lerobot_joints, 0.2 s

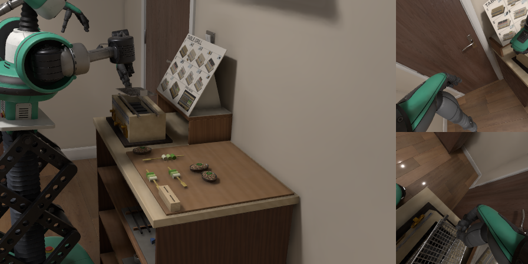R joints 99 -8 -92 64 84 -72 -13, 488 171 990, 19 -41 -89, 17 91 -38, 0, tips 14 39 124, 23 51 126, 6 52 125, -10 43 56, -22 41 51. L joints 78 111 -45 108 104 -78 3, 364 497 1189, 0 0 -100, -100 0 0, 96, tips 15 12 123, 21 -106 124, 4 -106 125, -13 -107 122, -28 -104 102. Torso joints 272. Base. Camera -363 -1726 1525, 51 79 -34, 84 -53 5
{"right_j1.pos": 99.3, "right_j2.pos": -8.3, "right_j3.pos": -92.3, "right_j4.pos": 64.2, "right_j5.pos": 84.4, "right_j6.pos": -72.4, "right_j7.pos": -13.0, "right_grip.pos": 0, "right_thumb_x.pos": 14.0, "right_thumb_y.pos": 38.9, "right_thumb_z.pos": 123.9, "right_index_x.pos": 23.2, "right_index_y.pos": 51.4, "right_index_z.pos": 125.7, "right_middle_x.pos": 5.9, "right_middle_y.pos": 52.0, "right_middle_z.pos": 124.5, "right_ring_x.pos": -10.0, "right_ring_y.pos": 43.2, "right_ring_z.pos": 55.6, "right_little_x.pos": -21.7, "right_little_y.pos": 41.4, "right_little_z.pos": 50.9, "left_j1.pos": 78.0, "left_j2.pos": 110.6, "left_j3.pos": -44.8, "left_j4.pos": 108.0, "left_j5.pos": 103.9, "left_j6.pos": -78.1, "left_j7.pos": 3.2, "left_grip.pos": 100, "left_thumb_x.pos": 15.1, "left_thumb_y.pos": 12.0, "left_thumb_z.pos": 123.1, "left_index_x.pos": 21.1, "left_index_y.pos": -105.7, "left_index_z.pos": 124.2, "left_middle_x.pos": 4.0, "left_middle_y.pos": -106.2, "left_middle_z.pos": 125.3, "left_ring_x.pos": -12.5, "left_ring_y.pos": -106.9, "left_ring_z.pos": 121.5, "left_little_x.pos": -28.1, "left_little_y.pos": -104.4, "left_little_z.pos": 102.2, "t1.pos": 272.5, "forward.pos": 0.0, "left.pos": 0.0, "turn_left.pos": 0.0}

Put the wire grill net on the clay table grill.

{"right_j1.pos": 99.0, "right_j2.pos": -7.4, "right_j3.pos": -92.6, "right_j4.pos": 65.7, "right_j5.pos": 83.1, "right_j6.pos": -71.3, "right_j7.pos": -8.4, "right_grip.pos": 0, "right_thumb_x.pos": 14.9, "right_thumb_y.pos": 57.2, "right_thumb_z.pos": 116.8, "right_index_x.pos": 20.9, "right_index_y.pos": 41.5, "right_index_z.pos": 121.7, "right_middle_x.pos": 5.6, "right_middle_y.pos": 46.6, "right_middle_z.pos": 122.1, "right_ring_x.pos": -10.1, "right_ring_y.pos": 43.5, "right_ring_z.pos": 55.4, "right_little_x.pos": -21.3, "right_little_y.pos": 41.4, "right_little_z.pos": 51.0, "left_j1.pos": 78.0, "left_j2.pos": 110.6, "left_j3.pos": -44.8, "left_j4.pos": 108.1, "left_j5.pos": 103.8, "left_j6.pos": -78.1, "left_j7.pos": 3.2, "left_grip.pos": 100, "left_thumb_x.pos": 15.1, "left_thumb_y.pos": 12.0, "left_thumb_z.pos": 123.1, "left_index_x.pos": 21.1, "left_index_y.pos": -105.7, "left_index_z.pos": 124.2, "left_middle_x.pos": 4.0, "left_middle_y.pos": -106.2, "left_middle_z.pos": 125.3, "left_ring_x.pos": -12.5, "left_ring_y.pos": -106.9, "left_ring_z.pos": 121.5, "left_little_x.pos": -28.1, "left_little_y.pos": -104.4, "left_little_z.pos": 102.2, "t1.pos": 272.5, "forward.pos": 0.0, "left.pos": 0.1, "turn_left.pos": 0.0}
